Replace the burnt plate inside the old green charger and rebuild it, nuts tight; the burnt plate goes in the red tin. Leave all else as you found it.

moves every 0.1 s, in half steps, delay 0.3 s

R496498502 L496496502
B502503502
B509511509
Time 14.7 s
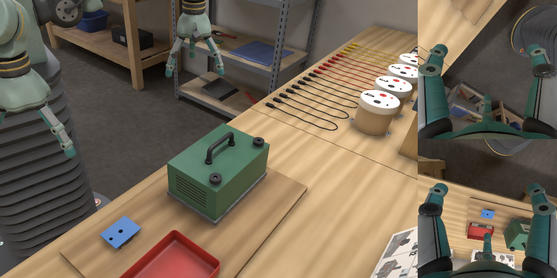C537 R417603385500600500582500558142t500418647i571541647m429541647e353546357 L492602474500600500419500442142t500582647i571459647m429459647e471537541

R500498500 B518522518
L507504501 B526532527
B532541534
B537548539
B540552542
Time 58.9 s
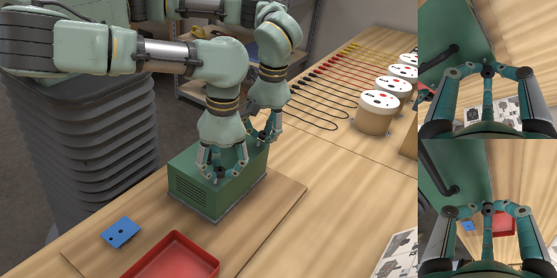C537 R510616380500600500515500401021t500482645i518510647m486509646e442545368 L539616414500600500563500578021t500518646i514490646m482491647e534564483

R528598476499526498500t500511495i479490488m516493492 L552590483499538498500t499487493i484507491m522514486
R510614488499524498500t500513494i477488486m518492490 L526614493498536496500t499486493i483507491m524514485
R498622496499522498500 L506628499499534498500t499486493m523514485
R496624500499520498500t500510496i481490490m515495493 L498632501499532498500t499487494i484507492m522513487
R496600502499516498500t500508497i484492492m513496494 L496608500499524498500t499491496i490504495m517510490
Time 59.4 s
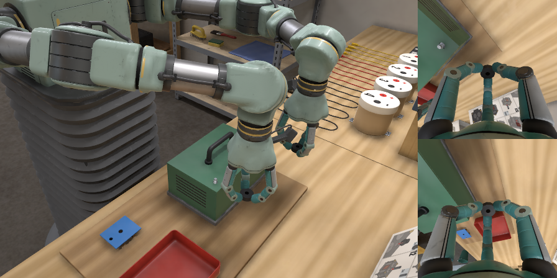C537 R522628370500600500496500400021t500482645i517511646m485509646e453559376 L557626408499600500581501559021t500518645i514490645m482491647e530569473

R496564502i483491491 L496574500t499491496
R496530500 L496538502t499490495i488504494m520512488
R494514501 Lt499492496i491503496m518511490
R494510501 L495504503t500496498i496502498m508505496
R495506503t500508496i484492492m512497495 Lt500501500i500499500m499500500
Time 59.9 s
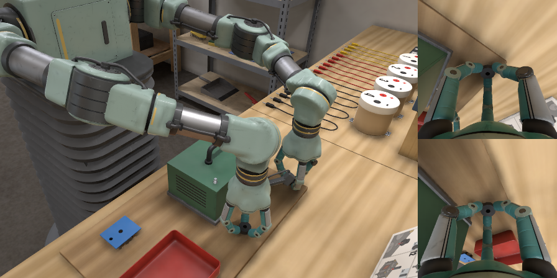C537 R523649369500600500484500401021t500482646i517511646m485509646e454572378 L558650408500600500590500543021t500518646i515490645m483491647e528582472

Rt500503499i493496497m506499498 Lt500501500i501499500m498499500
Rt500499500i501500500m499500500 L496496502t500503500i502498500m497499500
Rt500498500i502501500m499501500 Lt500504500i503498500m497498500
Rt500497500i502501500m498501500 Lt500506500i505497500m495497499
Rt500496500i503502500m497502500 Lt500504501i505498501m497497500
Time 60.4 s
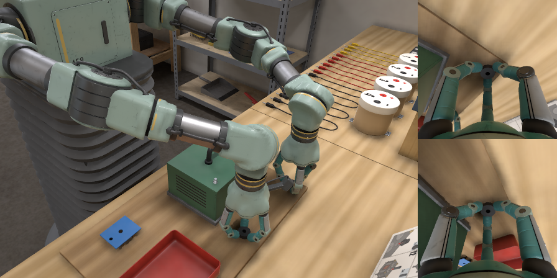C537 R523651369500600500484500401022t500481646i517511646m484509646e454573378 L558651408500600499590500544025t500520646i516490646m481489647e528582472

R494498501t500495500i505502500m494504500 Lt500503501i504498501m498498500
Rt500495500i504501500
Li502499500
hold
Li501500500
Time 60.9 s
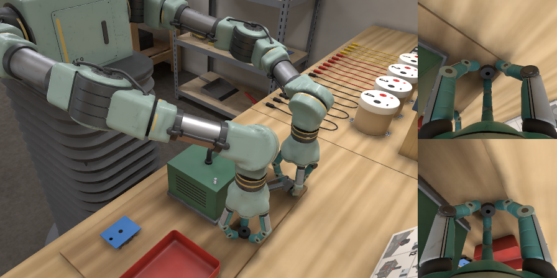C537 R523652369500600500484500401031t500477646i521513646m481511646e454574378 L558651408500600500590500544036t500526646i521487646m477487647e528582472

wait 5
R495494503
R493494504
hold
hold
hold
R494454501500512500500 L496464502500510500500
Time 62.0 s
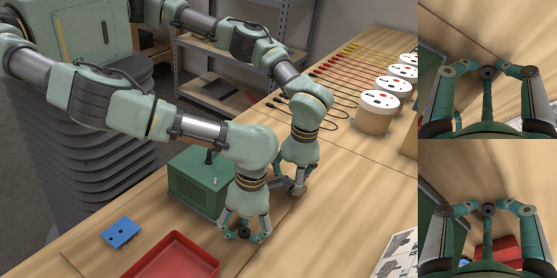C537 R523651370500600500484500401037t500473646i523513646m477513646e454573377 L558651408500600500590500544038t500527647i523486647m476486647e528582472

R493410499500522500500 L496430502500518500500
R492372498500532500500 L496402502500524500500e505450493
R491366500500534500500 L495396503502524499500
R486368499500538500500 L495398503502526499500
R478374496500540500500 L496404502500532500500t500499500m501501500
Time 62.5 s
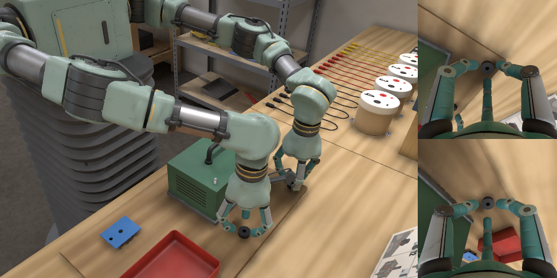C537 R522640369500600500474500403037t500473646i523513646m477513646e452565375 L558643408500600499593500536038t500527647i523486647m476486647e529577473

R454396491500542500500 L498432501500562500500t500495498i494503498m507504497
R430422488500544500500 L496464500500598500500t500498500i498501500m502501500
R404452481500544500500 L496488500502626499500t500494498i493504497m507504497
R387472479501544502500 L496488500502630499500t500502501i501500501m499499501
R379486477503546501500 L492458502500608500500t500501501m498499501
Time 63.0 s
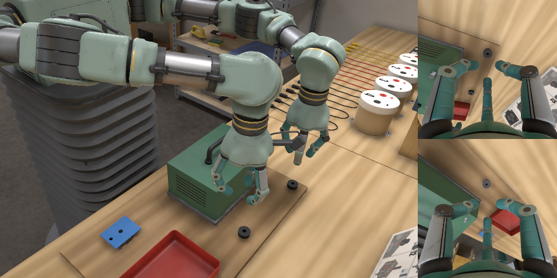C537 R516616368500600499447500415037t500473646i523513646m477513646e445548370 L558626408500600500600500501031t500524646i520488646m480489646e530566474

R375490479503546501500 L488424502500580500500
R376490480500546500500 L474406503500558500500
R383490481500550500500t500499500 L461412503500548500500
R418492487501576502500t500503499i494497498m505497498 L440434503500546500500
R458496493501606502500t500501500i499500500m501500500 L424456502500546500500
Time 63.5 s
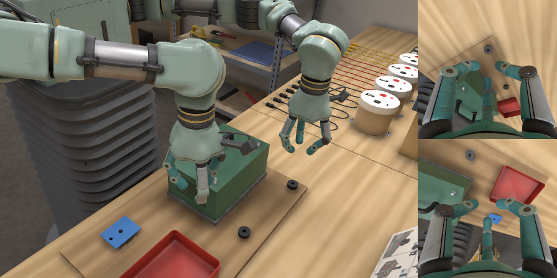C537 R492612363501600500422500438037t500473646i523513646m477513646e422540354 L556616408501600500574499432032t500524647i521488647m479488647e529558474

R488498499501630502500t500504499i493496498m506496498 L407476500501546502500
R499498503501638502500t500499501i502501501m498501501 L400490499501546502500
R499498503500640500500t500504499i495497498m505497498 L393496499501546502500
R499498503500640500500t500498501i504502501m497502501 L388496499500546500500e498504492
R496498502500642500500m497502501 L386496500500546500500
